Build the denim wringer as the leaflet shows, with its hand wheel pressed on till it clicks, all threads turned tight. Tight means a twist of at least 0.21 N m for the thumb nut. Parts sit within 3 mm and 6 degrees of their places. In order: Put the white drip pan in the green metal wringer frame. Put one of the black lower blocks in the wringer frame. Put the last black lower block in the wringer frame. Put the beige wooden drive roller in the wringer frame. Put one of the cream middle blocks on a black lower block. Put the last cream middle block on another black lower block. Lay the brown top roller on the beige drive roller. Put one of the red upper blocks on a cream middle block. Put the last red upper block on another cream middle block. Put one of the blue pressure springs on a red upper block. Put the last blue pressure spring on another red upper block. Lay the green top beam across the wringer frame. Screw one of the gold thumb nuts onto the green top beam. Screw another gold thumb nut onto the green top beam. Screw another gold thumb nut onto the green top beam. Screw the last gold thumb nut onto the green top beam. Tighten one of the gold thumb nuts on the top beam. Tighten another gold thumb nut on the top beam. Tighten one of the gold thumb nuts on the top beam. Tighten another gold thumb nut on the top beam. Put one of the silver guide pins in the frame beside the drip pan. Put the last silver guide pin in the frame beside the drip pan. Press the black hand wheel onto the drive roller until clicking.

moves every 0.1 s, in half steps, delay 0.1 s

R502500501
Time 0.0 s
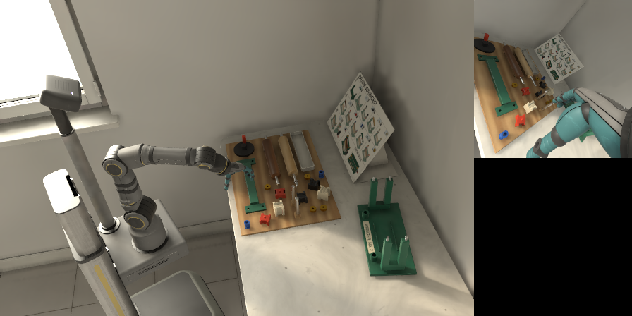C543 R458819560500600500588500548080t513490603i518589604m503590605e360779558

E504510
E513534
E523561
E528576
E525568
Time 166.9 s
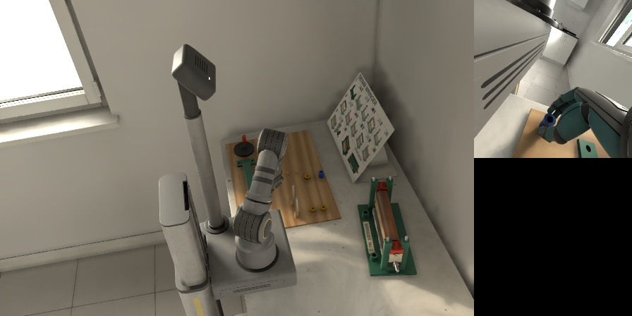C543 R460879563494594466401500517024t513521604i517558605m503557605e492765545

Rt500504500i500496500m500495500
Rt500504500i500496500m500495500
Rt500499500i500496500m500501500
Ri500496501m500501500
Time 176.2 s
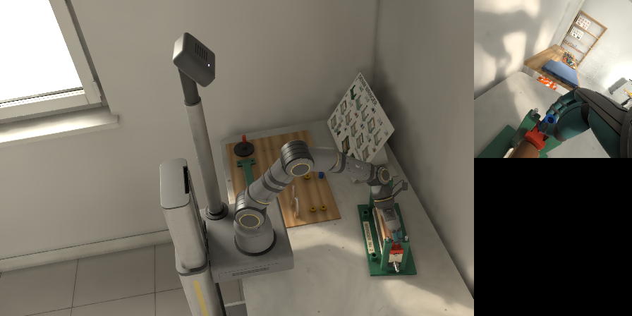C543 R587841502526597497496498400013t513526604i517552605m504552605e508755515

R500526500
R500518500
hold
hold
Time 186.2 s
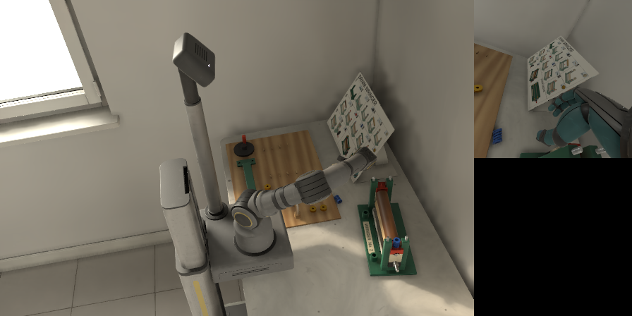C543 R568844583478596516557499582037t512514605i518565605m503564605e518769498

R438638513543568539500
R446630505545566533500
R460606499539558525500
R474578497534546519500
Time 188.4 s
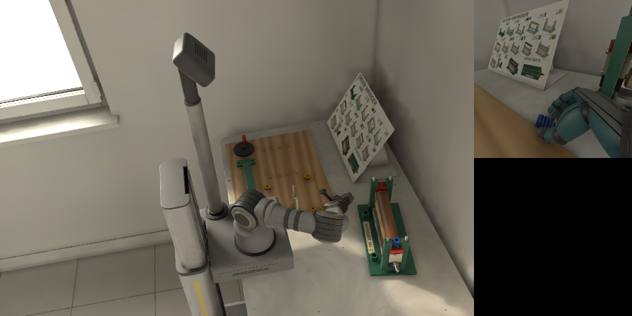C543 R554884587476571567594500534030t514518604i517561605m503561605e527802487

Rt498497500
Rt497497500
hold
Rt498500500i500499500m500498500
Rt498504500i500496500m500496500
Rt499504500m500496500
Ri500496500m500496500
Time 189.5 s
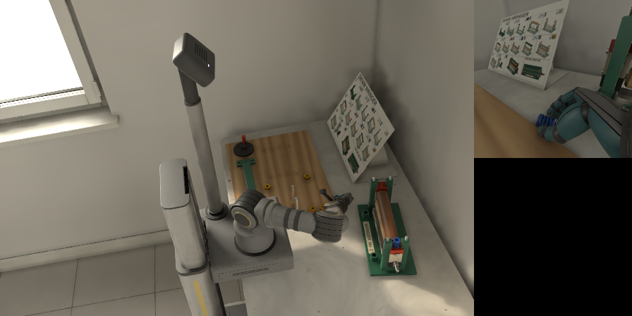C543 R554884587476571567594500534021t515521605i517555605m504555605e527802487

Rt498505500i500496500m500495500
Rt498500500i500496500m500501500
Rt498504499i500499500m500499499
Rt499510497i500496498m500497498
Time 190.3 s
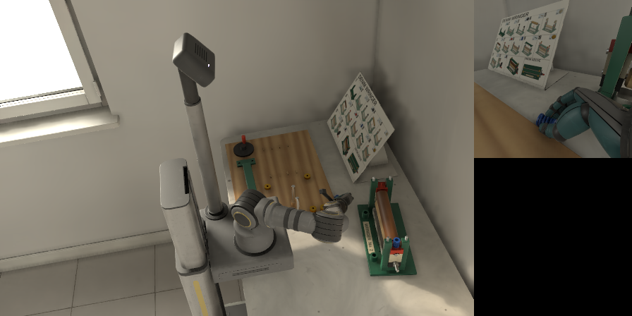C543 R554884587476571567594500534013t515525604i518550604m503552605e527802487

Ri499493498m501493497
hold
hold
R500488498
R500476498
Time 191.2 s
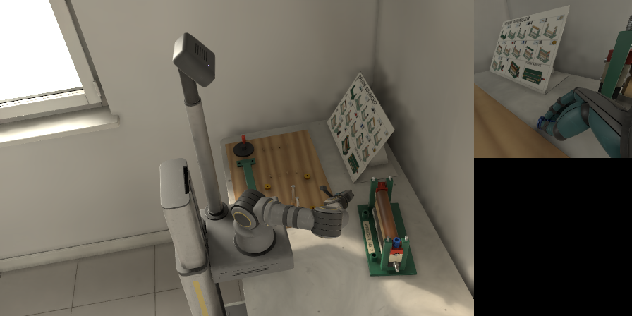C543 R554878587475572565594500535007t515529603i517545603m504551605e527797487

R526414495464472483500t499504499i500502501m500494498
R538388493455462477500i500501500m500498500
R548364491445454469500t500502500i500498499m500501501
R550354489443448463500t499496502i500501501m500502502
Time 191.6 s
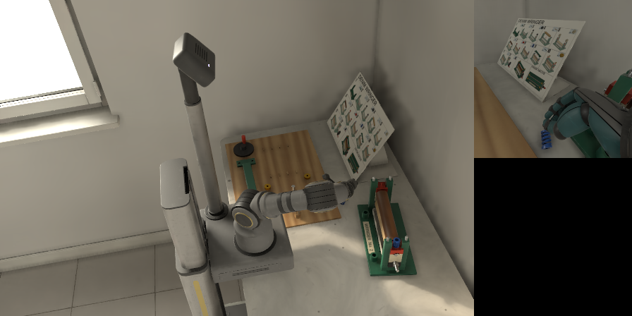C543 R558865586474585546587500549001t514533602i517546604m504546604e523778496

R538388491455460469500t499499502i500499501m500498501
R522434493m500497501
Rt499503501i500496501m500496501
Rt500504500i500496500m500496500
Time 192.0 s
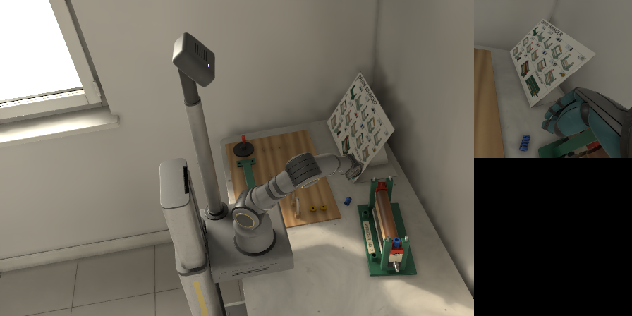C543 R564849584481596521575501566001t513531604i517546605m504545605e512760507

Rt500505500
Rt501505498i500495498m500497499
Rt501509497i500495498m500497499
Rt501505499i500498500m500499500
Rt501506499m500499500
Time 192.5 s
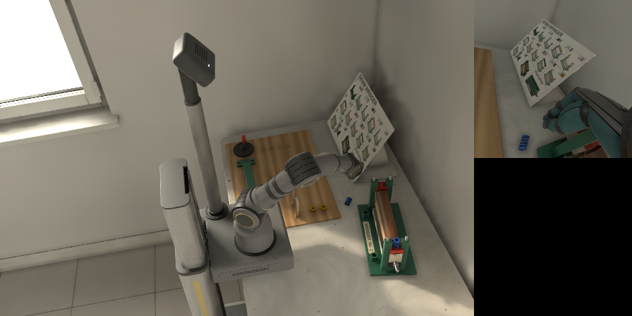C543 R564849583481596519575501566000t512534605i518541605m504541605e512759507

Rt501505499
Rt501504499m500500499
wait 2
Rm500499500
Rt501504499
hold
Rt500503498i500497499
Ri500498499
Ri500497499m500499499
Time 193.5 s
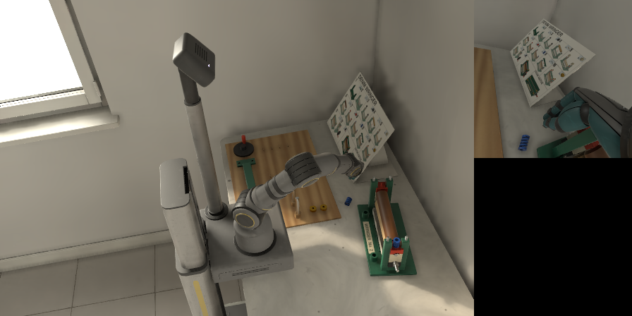C543 R564849583481596520575501566000t512535605i518543606m503542606e512759507

Rt501504499
R498496500502510500500t501501500i499500500m500502500
R496492504506522502500t501491501i500510501m500512501
R492496508510540502500t500482500i500515500m500519500
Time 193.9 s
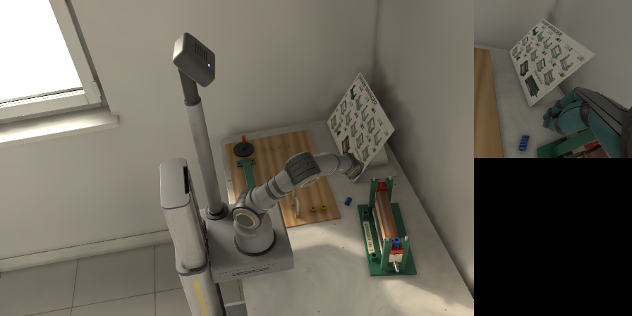C543 R564849583482596520576501565000t512535604i518543606m503543605e512759507

R488504512514556504500t500480500i500518499m500520500
R486518512514562502500i500515499
R488528512516564500500t500493500
R490542508516564498500
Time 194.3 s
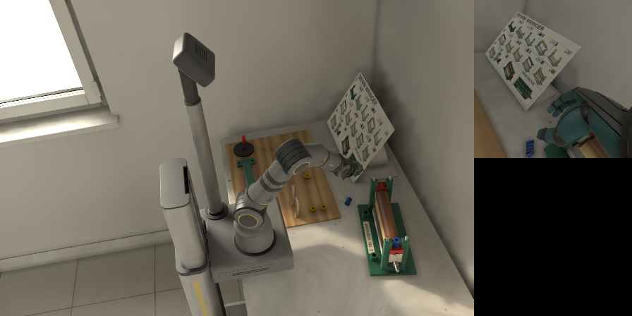C543 R562850586487594532592499540035t512515605i518562605m503563605e506754516

R492556502516566496500
R494574496516570496500
R494590490516574494500
R496600484516578492500
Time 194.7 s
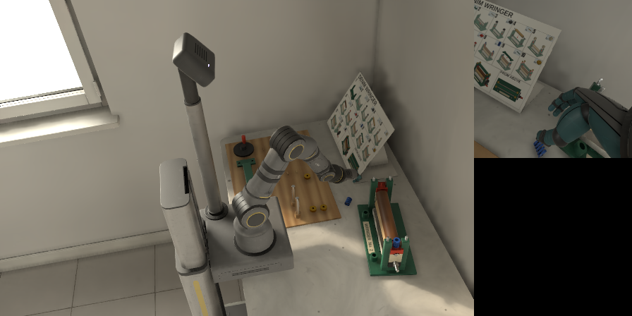C543 R561859587502590543600496504038t512514605i518565605m503565605e503753531

R498604480514578490500
R499588478512568490500
R498568482508554490500
R498542488504536494500
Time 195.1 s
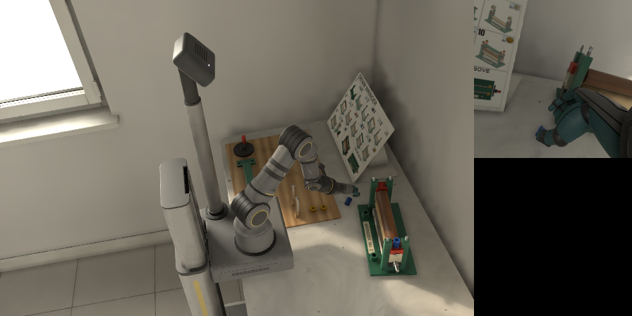C543 R562874585525586545593493463038t512514605i518565605m503565605e510764543

hold
hold
hold
hold
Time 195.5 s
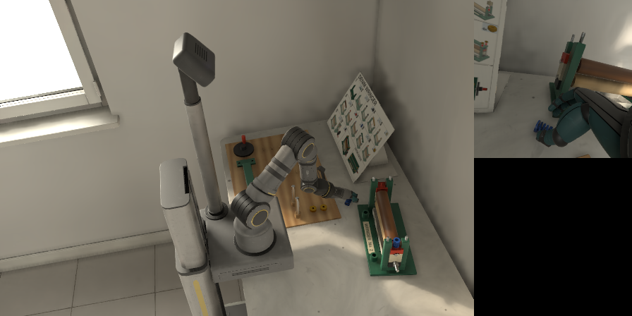C543 R562878584532585543588491453038t512514605i518565605m503565605e512769548

R500510500502500500500t500504500i500496500m500496500
R500522500i500498500m500499500
R502528500502500498500t501509499i499496500m500498500
R502526500t500501500i499500500
R502522500t500504499i500497499m500497499
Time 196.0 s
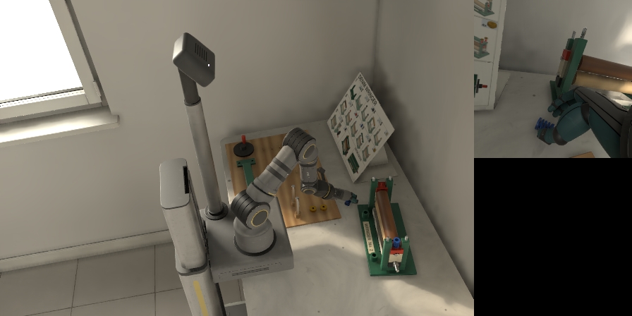C543 R562881584532584543588491452031t513518605i518562605m503563605e513771549

R500520498t500498500i500499500m500498500
R500514498
hold
hold
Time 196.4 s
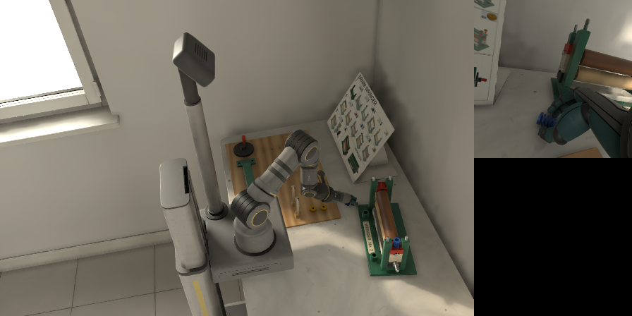C543 R562884584532584543588491453028t513519604i518560605m503560605e515775550

hold
Rt500502500i500498500m500497500
Rt500504500i500496500m500495500
Rt500504500i500496500m500495500
Rt500504500i500496500m500495500
Rt500504500i500495500m500495500
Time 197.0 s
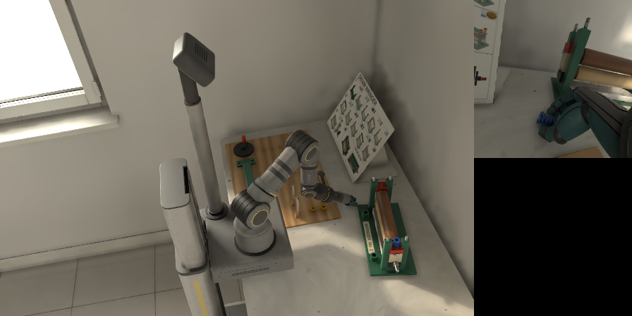C543 R562884584532584543588491453022t513522604i517557605m503556605e515775550

Rm500495500
Rt500499500i500495500m500497500
Rt500503499i500499499m500499499
Rt500508498i500497499m500498499
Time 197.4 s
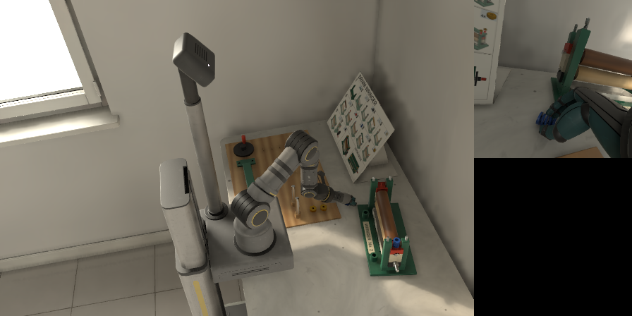C543 R562884584532584543588491453018t513523605i517553606m504553606e515775550

Rt501513496i500496498m500498498
Rt500509498m500498499
Rt500507499m500497499
Ri500495499
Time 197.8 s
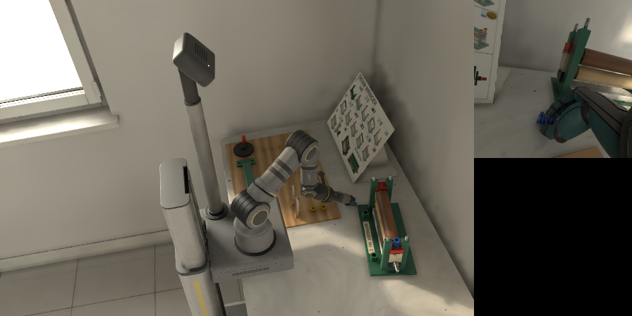C543 R562884584532584543588491453016t513525604i518554605m504553605e515775550

hold
Ri500496499
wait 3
R500496500
R500488500
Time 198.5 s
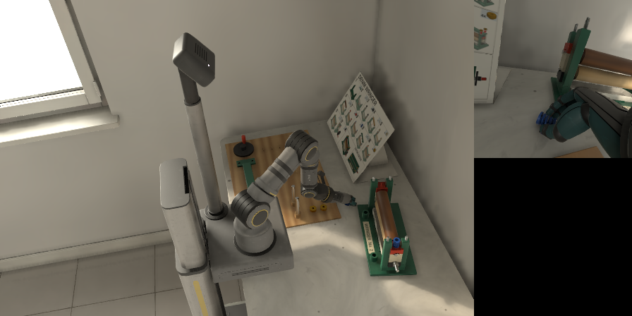C543 R562884584532584543588491453016t513524605i518553605m503553605e515775550

R500478500
R500468498
R500466498500498500500
R502466498498494502500
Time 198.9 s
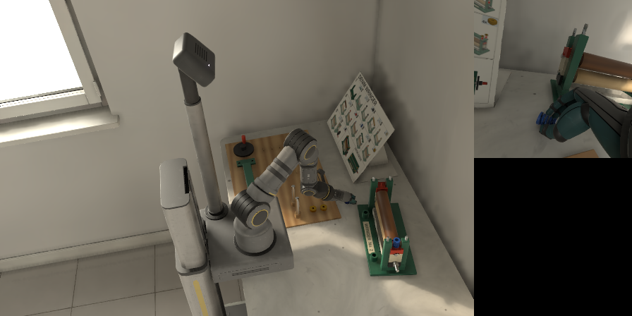C543 R562881584532584543588491453016t513524605i518553605m503553605e514773549

R502472500492488506500
R506470504482476510500
R508468510474464511500
R510460514466454513500
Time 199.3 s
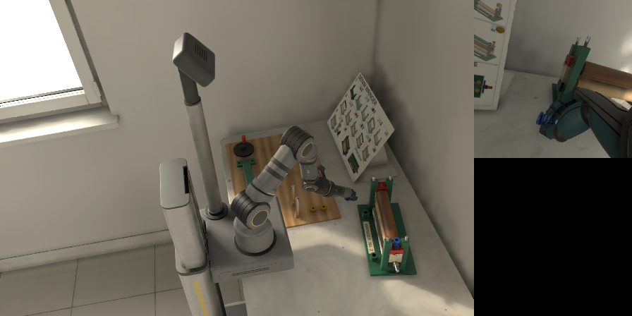C543 R562877584526587541591491460016t513524605i518553605m503553605e511768547

R508456518462448513500t501508498
R506454518460448509500
R504456518462450507500
R500458516464454503500
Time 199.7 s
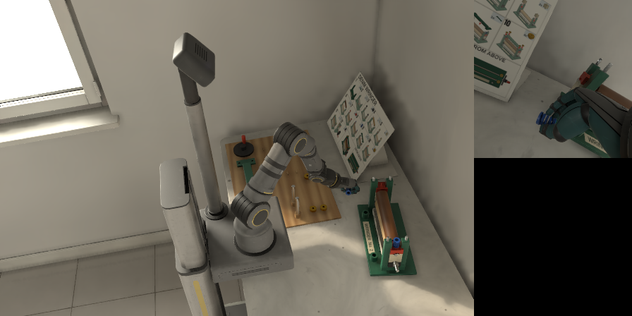C543 R563870587511596526599492488016t513524605i518553605m503553605e506761545

R500460516466456501500
R496464514466458499500e470482503
R496466514468460497500
R494466512468460495500
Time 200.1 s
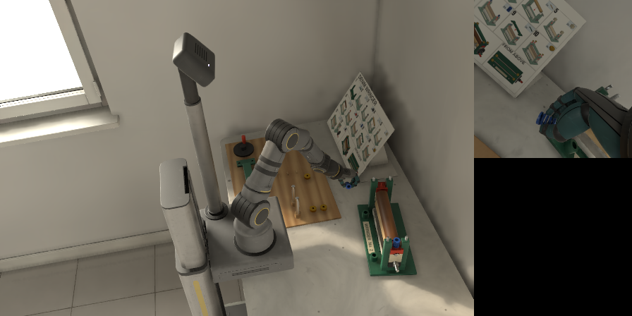C543 R562864589505599509599493514016t513524605i518553605m503553605e500758545

R494466510468460493500
R490464512466456491500
R488460512462452487500
R482454514456442481500
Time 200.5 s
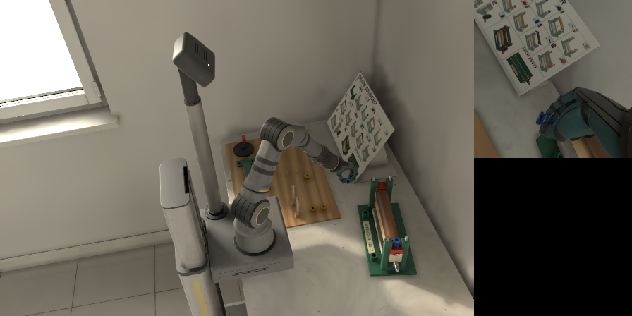C543 R561859590509599493593494537016t513524605i518553605m503553605e496755545

R478446511453434475500
R474442509451428469500
R470442505453426463500
R470444501457428459500
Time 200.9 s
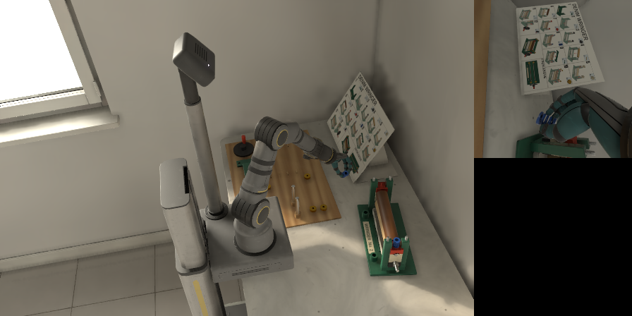C543 R558850592529592475573496569016t513524605i518553605m503553605e491752543

R470448497463432457500
R474454493471438459500
R476458491477444461500
R482460488483448464500
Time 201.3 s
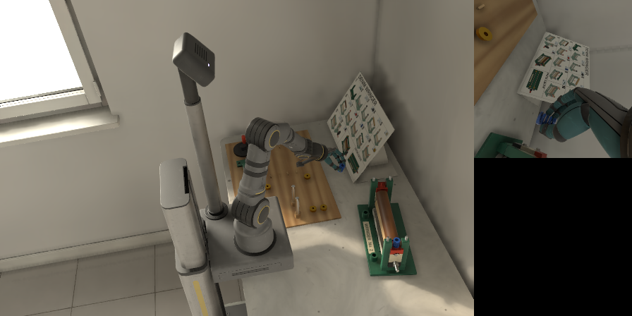C543 R554842592559576474542499591016t513524605i518553605m503553605e485747537

R486462484485452466500
R490466482489456468500
R495468478493462472500
R503468476495472478500
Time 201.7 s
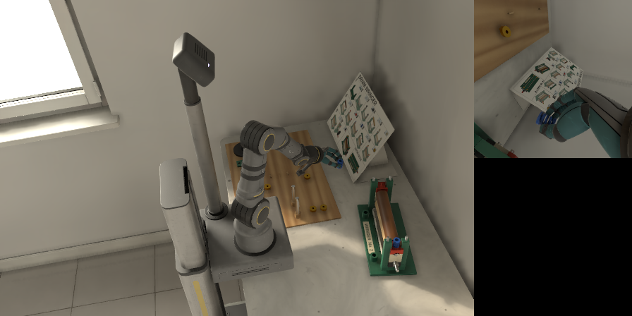C543 R553836590576563484519502598016t513524605i518553605m503553605e481745531

R511466470496482486500
R527464465498490492500
R545464457
R565470454
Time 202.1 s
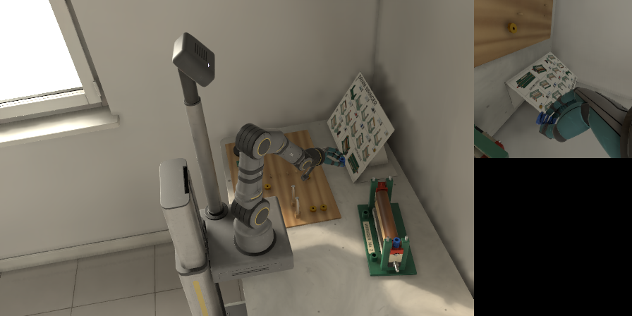C543 R555829585584555493506503600016t513524605i518553605m503553605e478743526

R581476452
R595486454
R603498456
R611512459
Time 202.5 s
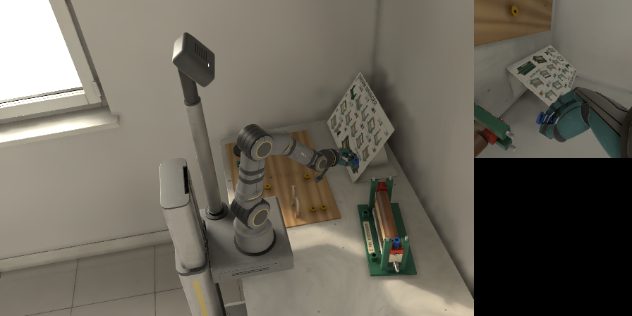C543 R567826578584555494506502600016t513524605i518553605m503553605e479743524

R615524463
R599534470
R574536482
R542528491t501509497i499495499
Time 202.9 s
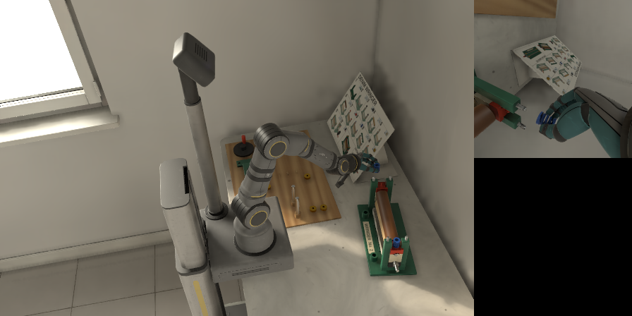C543 R584830573583555494506503600016t513524605i518553605m503553605e491747528

hold
Rt501507498
R502500498
Rt500507498
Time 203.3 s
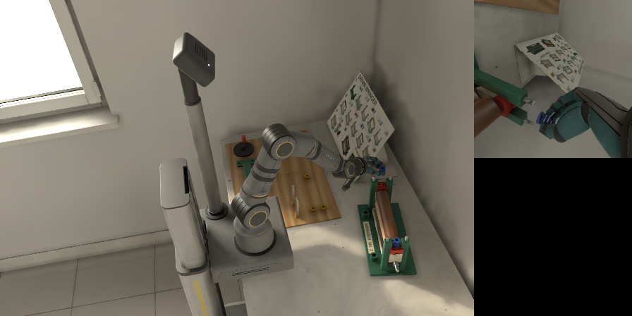C543 R588833572584555494506503600016t514525604i517554605m503553605e496749529

hold
R502508498
R504526498500500502500
R504546498
R504558498
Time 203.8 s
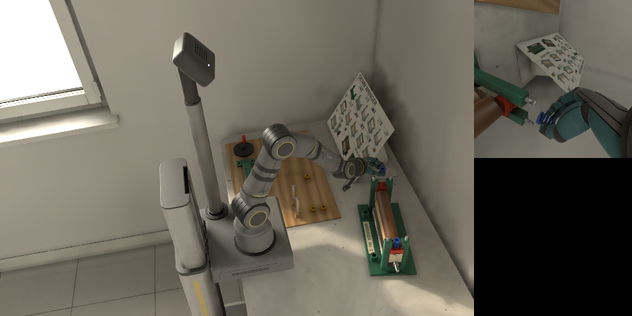C543 R588834572584555494506503600016t514524604i517554605m503553605e497750530

R502558498
R500550498
R500542498
R500534500
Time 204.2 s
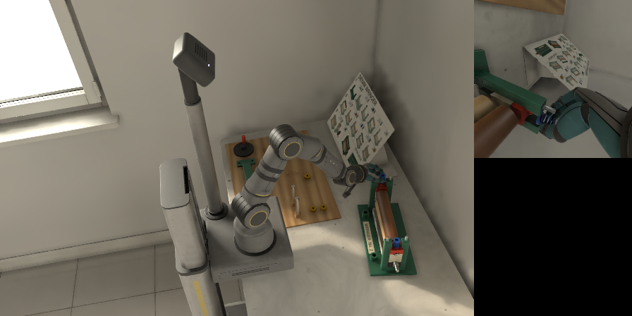C543 R589843572583555494506503600016t514524604i517554605m503553605e502754533

R500526500
hold
hold
Rt499507498m500498499
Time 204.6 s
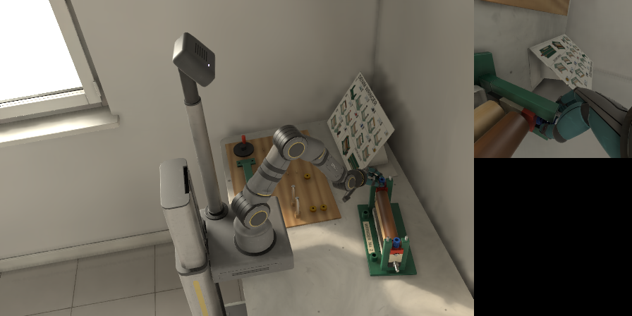C543 R589847572583555494506503600016t514524604i517554605m503553605e505756534

R500500498
hold
Rt500505499i500497499
R500498498t500502500i500499500m500499500
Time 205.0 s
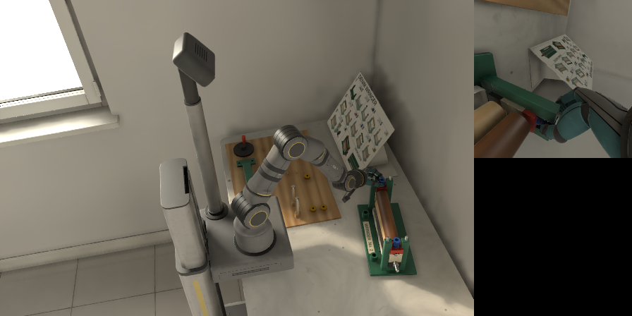C543 R589848572583555494506503600016t513524604i517553605m503553605e505756535

R500496498t500499500i500501500m500501500
Rt500499500i500501500
R502492498t500498500i500502500m500502500
R500486498498500500500t500498500i500503500m500503500
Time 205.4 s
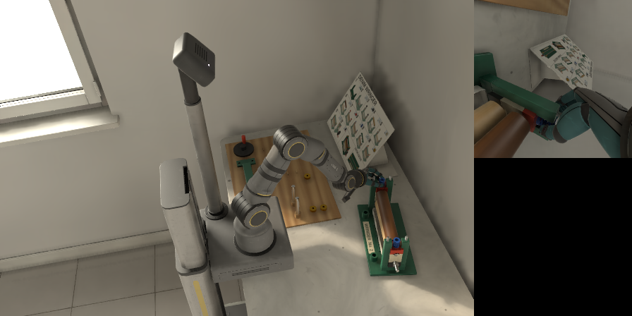C543 R589848572583555494506503600019t513523604i517555606m503554605e505756534

R500476498t500495500i500507500m500507500
R494460500t500489500i500511500m500512500
R486446500t500484500i500515500m500516500
R464438501t500485500i500514500m500514500
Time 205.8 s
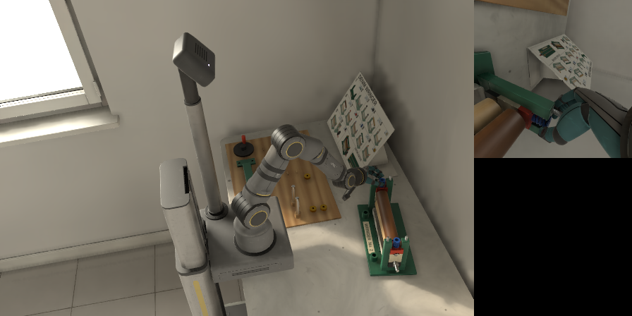C543 R588845572583555493506504600031t513518604i517561606m503561606e503754533

R438440505500496502500
R404458510500486510500
R376480517500472516500
R357504525499460524500
